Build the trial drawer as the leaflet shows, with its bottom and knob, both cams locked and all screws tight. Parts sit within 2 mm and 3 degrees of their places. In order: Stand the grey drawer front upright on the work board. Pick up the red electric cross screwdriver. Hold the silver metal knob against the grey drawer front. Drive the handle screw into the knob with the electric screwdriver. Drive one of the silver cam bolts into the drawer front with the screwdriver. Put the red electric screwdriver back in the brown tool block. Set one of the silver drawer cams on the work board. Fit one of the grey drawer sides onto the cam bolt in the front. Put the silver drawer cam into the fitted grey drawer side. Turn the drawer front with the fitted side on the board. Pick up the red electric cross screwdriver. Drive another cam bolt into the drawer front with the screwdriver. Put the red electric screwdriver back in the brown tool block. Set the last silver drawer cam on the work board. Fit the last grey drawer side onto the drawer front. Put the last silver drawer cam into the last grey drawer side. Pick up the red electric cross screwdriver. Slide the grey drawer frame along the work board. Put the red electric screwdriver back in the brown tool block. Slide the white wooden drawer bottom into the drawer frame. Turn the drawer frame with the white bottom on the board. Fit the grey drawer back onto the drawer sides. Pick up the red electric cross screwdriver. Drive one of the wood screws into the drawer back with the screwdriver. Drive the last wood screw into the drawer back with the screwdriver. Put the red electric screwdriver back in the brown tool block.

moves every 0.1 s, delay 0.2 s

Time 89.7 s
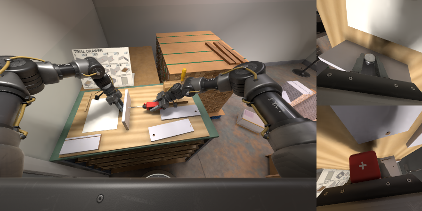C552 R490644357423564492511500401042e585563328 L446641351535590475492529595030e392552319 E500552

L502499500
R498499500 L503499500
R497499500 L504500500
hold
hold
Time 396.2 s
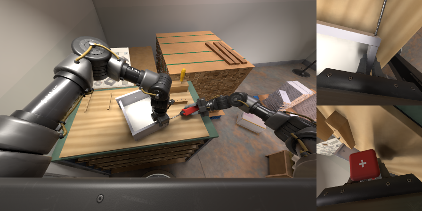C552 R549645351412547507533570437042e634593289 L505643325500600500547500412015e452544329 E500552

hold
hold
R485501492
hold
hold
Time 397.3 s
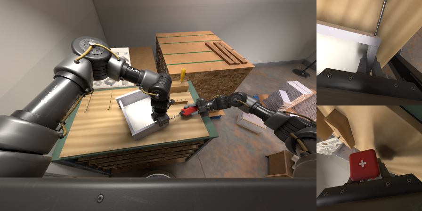C552 R548645351412547507533571438042e634593289 L505643324500600499547499412015e452544329 E500552

R505498504 L499500498
R508498505
R510499504
R507499503
hold
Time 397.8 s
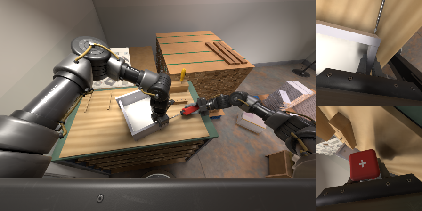C552 R550644352412547508532571437042e634593289 L505643324500600499547500412015e451544329 E500552

hold
hold
R500498499
hold
hold
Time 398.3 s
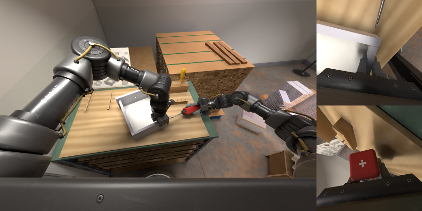C552 R551645353412547508532571437042e634592290 L505643324500600499547500412015e452544329 E500552

R505490505504498498500e503488505 L504499503501494500500
R510481511509494495500 L509499507501488500500
R507473516517489491500 L514499512501482500500
R498472516524484488500 L515499515501479501500
R491471516528481485500 L514499518501478501500
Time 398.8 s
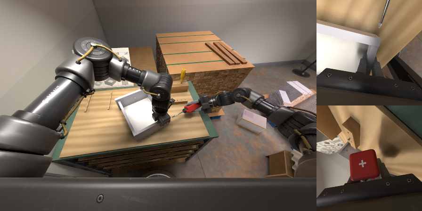C552 R554639356414551507541575447042e635586293 L508643326500600499557500418015e454545329 E500552

R490471516529480485500 L512499519501477501500
R490470517529480485500 L510499520501477501500
R491471518529481485500 L509499521501478501500
R491471518529481484500 L507499522501478501500
R491470518529481485500 L505499522501478501500
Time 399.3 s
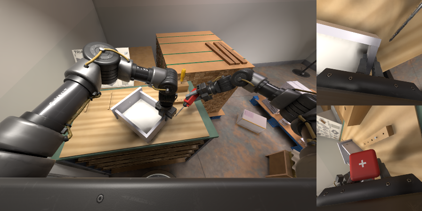C552 R550626364427567510568574502042e631573303 L514643336500600499582500443015e459548328 E500552

R491470518529481485500 L502499523501478501500
R490470519529481485500e492471511 L500499524501478501500
R490470519529481485500 L498499525501478501500
R490468519529481485500 L497499525501478501500
R490468518529480485500 L495499525501478501500
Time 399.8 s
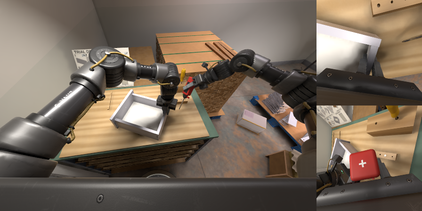C552 R545611374441577525573537558042e627560309 L515643348500600499598500478015e462550327 E500552

R491471517528481486500 L493499524501478501500
R493488513521486489500 L490499524501478501500
R496506507512493494500 L489499524501478501500
R499514503 L488499523501478501500
R501511501501499500500 L486499522501478501500
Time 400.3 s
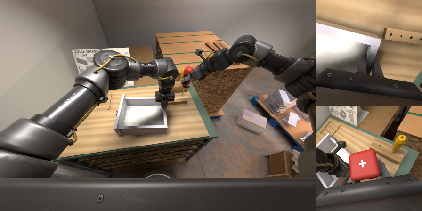C552 R542604381447576538560502580042e624554312 L512643359500600499600500510015e464553327 E500552

R501505499 L484499520500478501500
R500501498500500500500 L482499520500478501500e503498499
L481499518500478501500e502497500
L479499517500478501500
R500499500 L478499514500478501500
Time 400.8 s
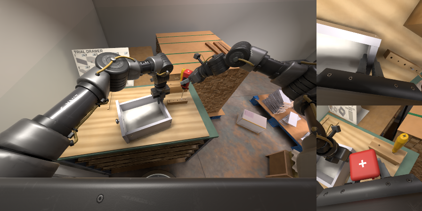C552 R542607381447575539560501580042e624556312 L504643370501600500588500547015e464554327 E500552

L477499513500478501500
L476499510500478501500
L475499509500477501500e487498504
L474499506500477501500
L474499504500478501500
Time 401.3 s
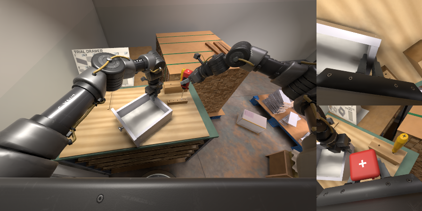C552 R542608381447575539560501580042e624556312 L494643375501600500569500572015e458555328 E500552

L473499502500478501500e476497505
L473499500500478501500e474495503
L475499498499480501500
L480499498499484501500
L488499498499491501500
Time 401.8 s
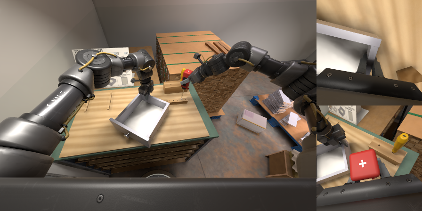C552 R542608381447575539560501580042e624556312 L482643376501600500541499591015e446553330 E500552

hold
hold
hold
hold
hold
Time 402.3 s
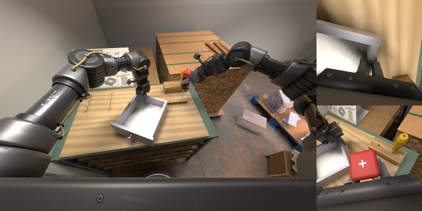C552 R542608381447575539560501580042e624556312 L479643376500600500534500594015e443553330 E500552

R501500498
R502503497
R502505497
R501505498
hold
hold
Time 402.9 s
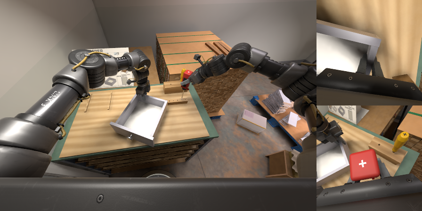C552 R542609380447575539560501580042e624557312 L479643376500600500535500594015e443553330 E500552

hold
R500501499
R500502500
R500503500
R500503500
R501503499
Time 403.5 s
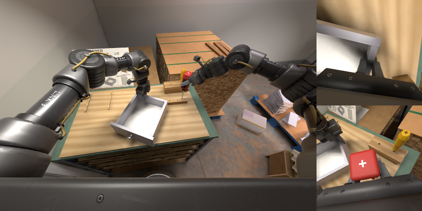C552 R542611381447575539560501580042e624558312 L479643376500600500535500594015e443553330 E500552

R501504499
hold
hold
hold
hold
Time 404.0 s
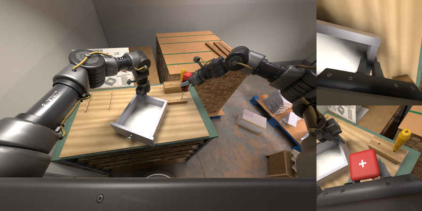C552 R542611381447575539560501580042e625558312 L479643376500600500534500594015e443554331 E500552

hold
hold
hold
hold
hold
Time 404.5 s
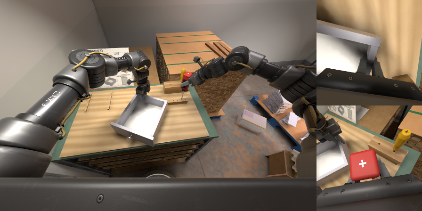C552 R543611381447575539560501580042e625558312 L479643376500600500534500594015e443554331 E500552

hold
hold
R500497500
R500491500
R499482500
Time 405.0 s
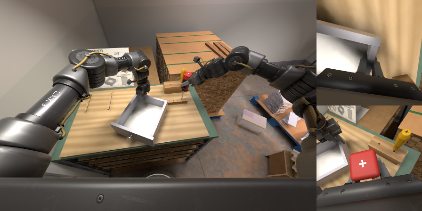C552 R543611381447575539560501580042e625558312 L479643376500600500534500594015e443554331 E500552

R499476500e499484502
R499473500e500483501 Le504498500
R499471500501500500500e500482501
R500470499502498500500e502483499
R501471497504495498500
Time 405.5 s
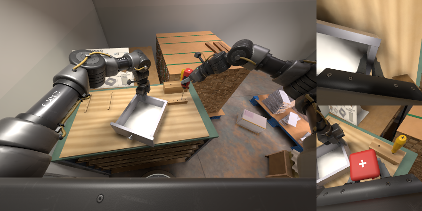C552 R542603381447575539560501580042e624552312 L479643376500600500534500594015e443553330 E500552

R505486492509485494500
R508506487516476489500
R511520484520469487500
R512523483521468487500
R512522483522467487500
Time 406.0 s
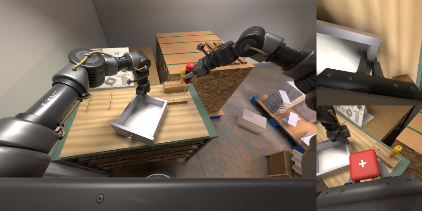C552 R544597378446575538541483590042e628549309 L479643376500600500534500594015e443553330 E500552

R511521483522467487500
R511521483523467487500
R511521483523468487500e514504487
R512523482523468487500
R512522483523468488500
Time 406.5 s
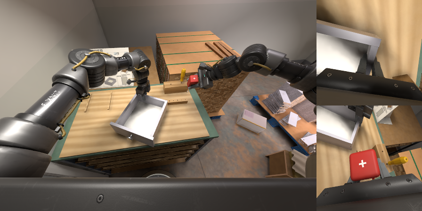C552 R549608370442574535484448584042e635554302 L479643376500600500534500594015e443553330 E500552

R511522482524467488500
R511522483524468489500
R511522482525468489500
R512522482525468489500
R512521483526469489500
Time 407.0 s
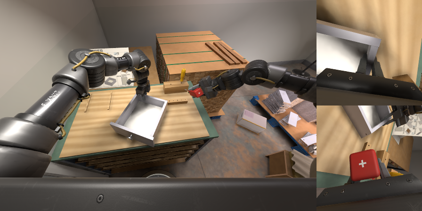C552 R555619362439572532439431539042e641557296 L479643376500600500534500594015e443553330 E500552

R512522483526469490500
R511522483526469490500e509505487
R511523482527469490500e508505488
R511522483528470490500
R512523482528470491500
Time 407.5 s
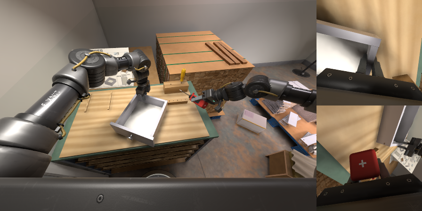C552 R560630354435570529424440474042e645561289 L479643376500600500534500594015e443553330 E500552

R512522483528470491500
R512522483528471491500
R511522483529471491500
R509521484527473492500
R497515492520480494500
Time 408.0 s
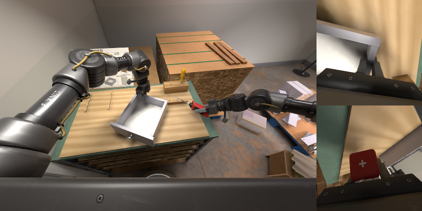C552 R566642346431567528448481417042e649565283 L479643376500600500534500594015e443553330 E500552

R485508501511489497500
R480501506504496499500
R485499505
R493498501
hold
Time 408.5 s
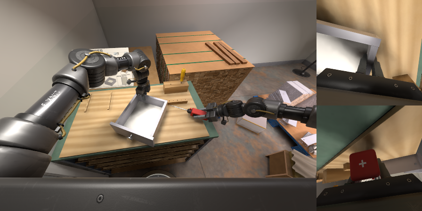C552 R562646345429565527464500407042e647568286 L479643376500600500534500594015e443553330 E500552

R500499499
hold
R500499500
R499499500
R498500499
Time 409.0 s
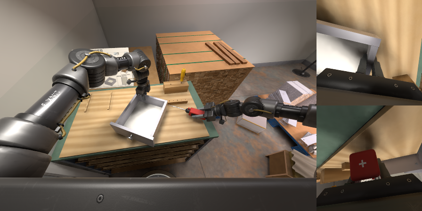C552 R561646345429565527464500407042e646568286 L479643376500600500534500594015e443553330 E500552

R496500499
R496500500
R497499500
hold
hold
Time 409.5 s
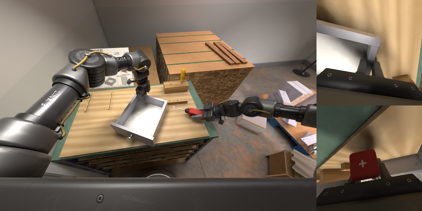C552 R559647345429565527464500407042e646569287 L479643376500600500534500594015e443553330 E500552

hold
hold
R502498498
R504498497
R503498498
R500499500e499498502
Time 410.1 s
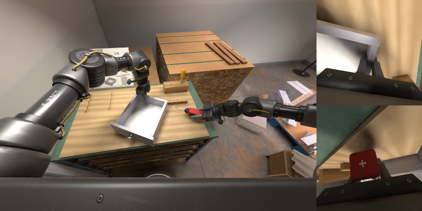C552 R560646345429565527464500407042e646568286 L479643376500600500534500594015e443553330 E500552

R497499501e497498505
R496499501
R497499500
hold
hold
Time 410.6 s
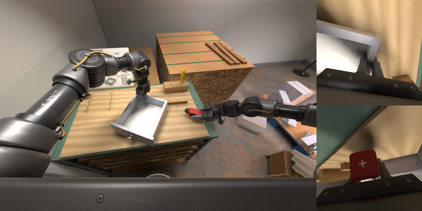C552 R559647345429565527464500407042e646568287 L479643376500600500534500594015e443553330 E500552

hold
hold
R499499500
hold
R498499500
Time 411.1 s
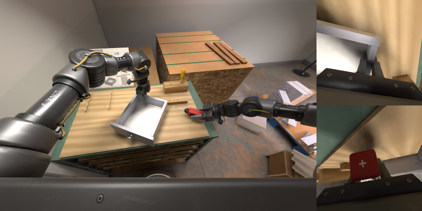C552 R559646345429565527464500407042e646568287 L479643376500600500534500594015e443553330 E500552

hold
R498498500
R498498501
hold
R498499501
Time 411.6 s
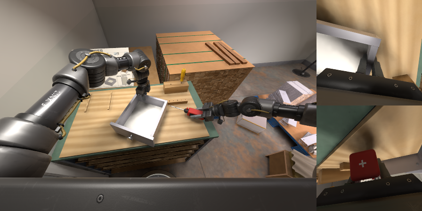C552 R558646346429565527464500407042e645568288 L479643376500600500534500594015e443553330 E500552

R498499500
R496499501
R495499501
R494499502
R494499501
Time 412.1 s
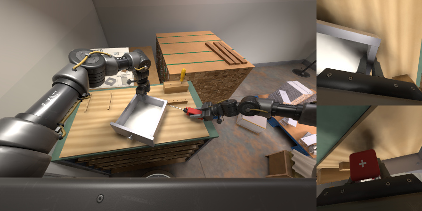C552 R557646346429565527464500407042e644568289 L479643376500600500534500594015e443553330 E500552

R495499501
R496499501
R497499501
R497499500 L501499499
R497499500 L503499498
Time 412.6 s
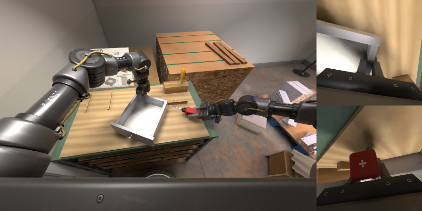C552 R554646347429565527464500407042e643569291 L479643376500600500534500594015e443553330 E500552

R496498501 L505499498499499499500
R495498501 L506499497
R494498502 L507499497
R493498502 L508499496
R492498502 L509499496499499498500
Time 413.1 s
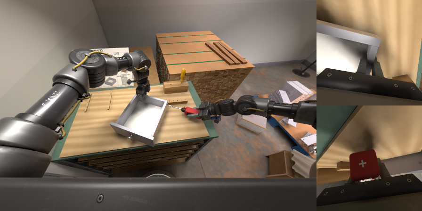C552 R554647347430566527463500407042e643569291 L479643376500600500534500594015e443553330 E500552

R491498502 L510499496
R490498502
L511499496
hold
R490498503
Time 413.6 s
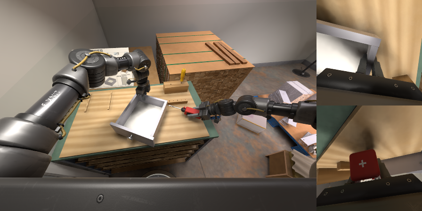C552 R554647348430566528463500407042e643569291 L478643376500600500534500594015e443553330 E500552

hold
R490499502500499500500
hold
R490499502
hold
